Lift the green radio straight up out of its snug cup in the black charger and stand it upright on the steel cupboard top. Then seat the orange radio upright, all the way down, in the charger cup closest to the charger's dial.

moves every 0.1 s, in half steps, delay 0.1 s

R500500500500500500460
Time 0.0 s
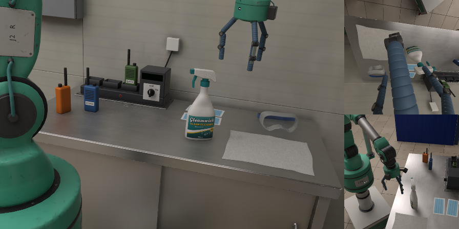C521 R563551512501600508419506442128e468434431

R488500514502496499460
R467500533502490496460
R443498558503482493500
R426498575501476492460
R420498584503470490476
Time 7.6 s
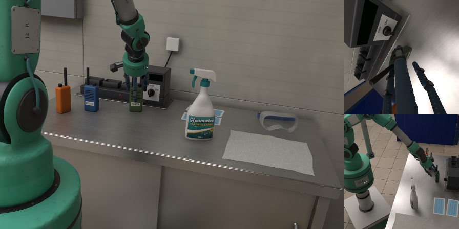C521 R472607595499586552588526460068e448457467

R502500499
R500500500501500502524
hold
R500500500
hold
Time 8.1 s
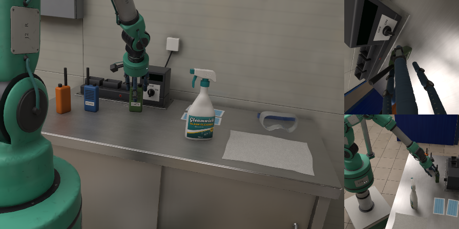C521 R473607595498585552588526460084e448457467

hold
hold
R500496497
R501476484
R501450470
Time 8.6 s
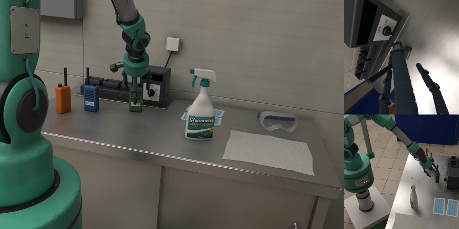C521 R473607595498585552588526460092e448456466

R499426457
R490422451498498501500
R458436454497488500500
R422456460497472500500
R396478468497454500500
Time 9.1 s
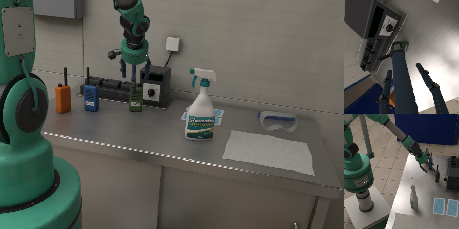C521 R468591584496585552590526465092e443446450

R388488474497440500500
R383496477497432500500
R383498477497430500500
R385498476496430501500
R383498477497430502500
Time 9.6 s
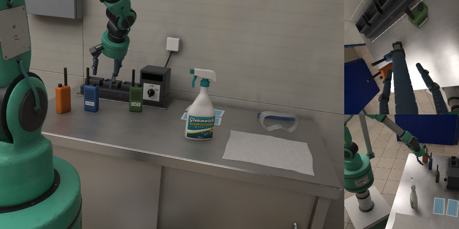C521 R440588577473587541596523515092e438447447

R385504479497436502500
R390512480497448502500
R411526492498468501500
R438538502
R468528503
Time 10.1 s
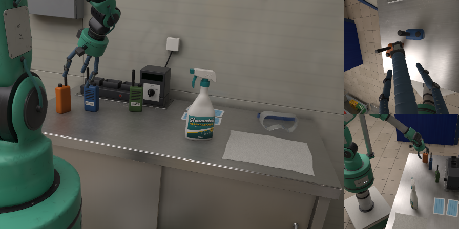C521 R414592573459588525582523553092e434451454

R487510502
hold
hold
R489524508
R476548515500502500500
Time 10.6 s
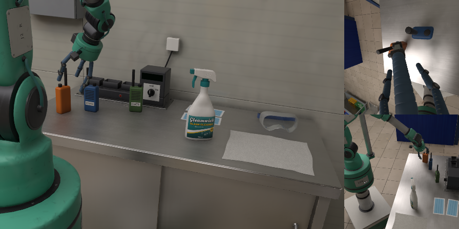C521 R411595574458587525581524553092e433452456

R465570520
R463570521500504500500
R467564519
R473552517
R485530506
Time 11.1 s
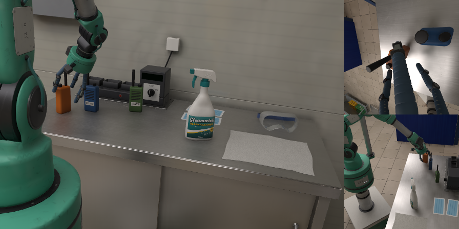C521 R403611579459588524582525551092e430461467

hold
hold
hold
R500500500
R500500500500500500463
hold
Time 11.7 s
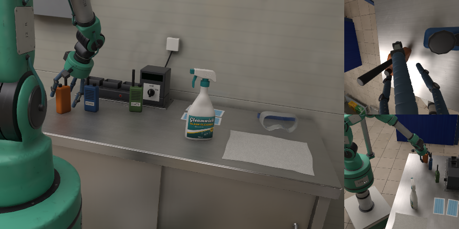C521 R402613579459588525583524551092e430461467

hold
hold
hold
hold
R500494500
R500470503
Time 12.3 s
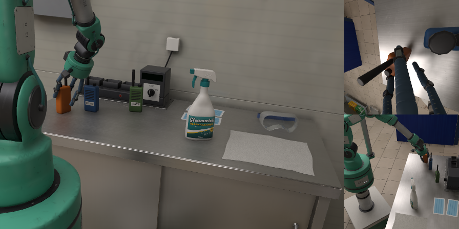C521 R402613579459587525583524551068e430461467

R499440508500502500500
R497414524501508502500
R497404541500516500500
R498402563500526500500
R500406576500534500500
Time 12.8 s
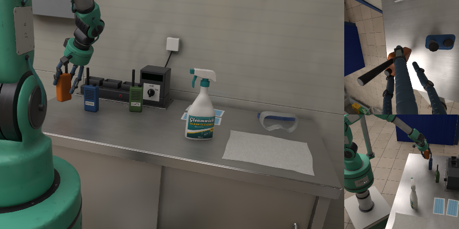C521 R401596585461588528586524544068e429453462

R514416586501542502500
R535426591501548502500
R560446588500552500500
R580466585502552499500
R594484578502554499500
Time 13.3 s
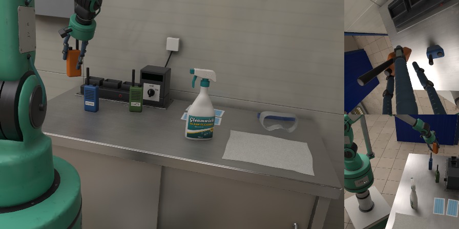C521 R409578607474588540597525507068e429450467

R603496569502556499500
R607506561502556499500
R610514559503554498500
R613518555503550498500
R610518555500546497500
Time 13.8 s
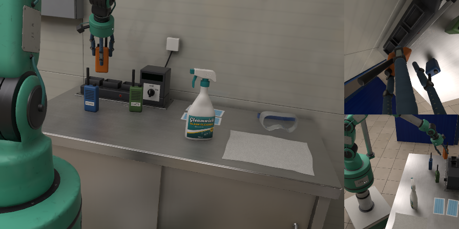C521 R436579625495588548589525462068e433454478

R609520553500542497500
R604526549502536499500
R577540536503524498500
R549546521503512498500
R520534508
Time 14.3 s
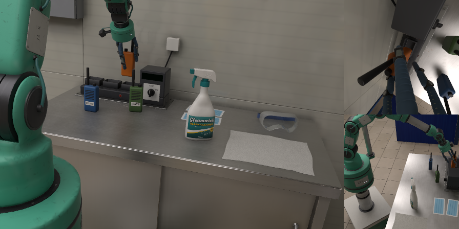C521 R459586636510588547574525438068e439464489

R508512501
R503498498
hold
hold
R499498498
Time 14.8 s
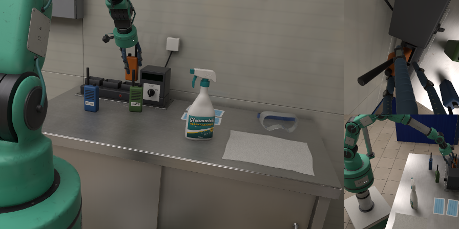C521 R461589637511587547574525437068e439465490

hold
R499498498
hold
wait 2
R500514500
R498530501499500498500
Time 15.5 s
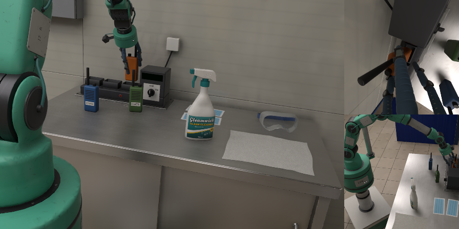C521 R461589637511587547574525437068e439465490

R498540501
R500534500
R500530497
R500530497
R499520498
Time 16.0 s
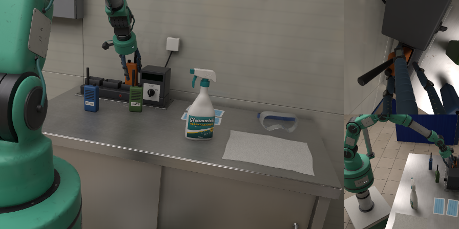C521 R461599637511588547574524437068e439469494

R500504500
hold
hold
R500502500500500500512
hold
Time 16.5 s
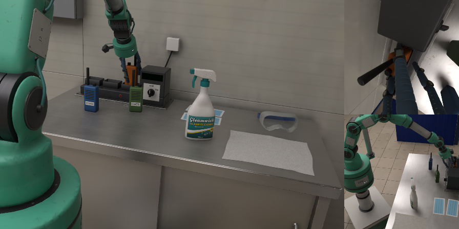C521 R461600637511587547574524437068e440469494

hold
hold
hold
hold
R499486491
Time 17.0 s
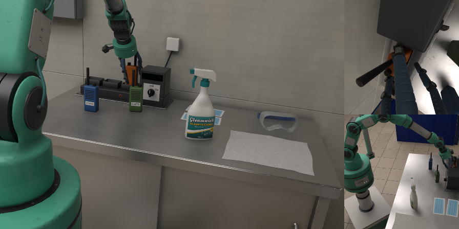C521 R461600637511587547574524437080e440469494

R496466481
R492440469
R491426463
R489420461
R489414461
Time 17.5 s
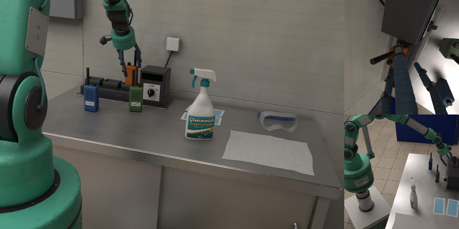C521 R459586630511587548574525437080e438459484

R491408463
R492404464
R492412469
R494430477
R495458486
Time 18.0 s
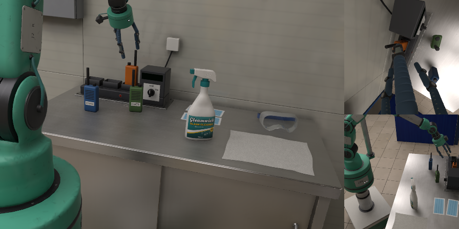C521 R457564621511587548574525437080e436448470

R498480494
R499496498
hold
hold
hold
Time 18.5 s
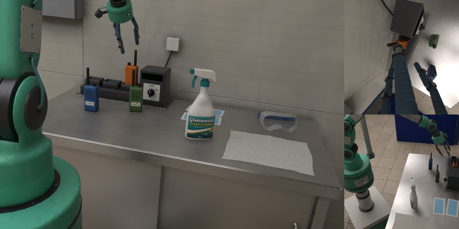C521 R457562621511587547574524437080e436447469

hold
hold
hold
hold
hold
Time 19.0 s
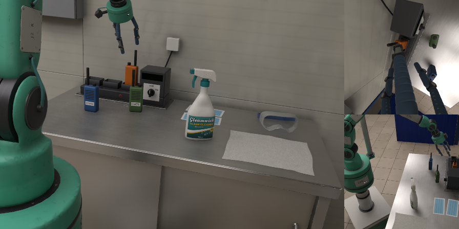C521 R457562621511587547574524437080e436447469

hold
hold
hold
hold
hold
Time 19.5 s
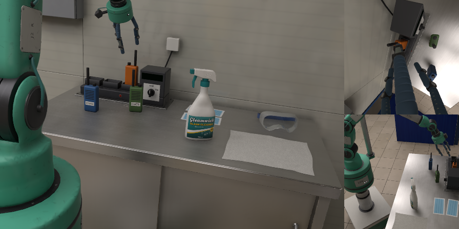C521 R457562621511587547574524437080e436447469

done
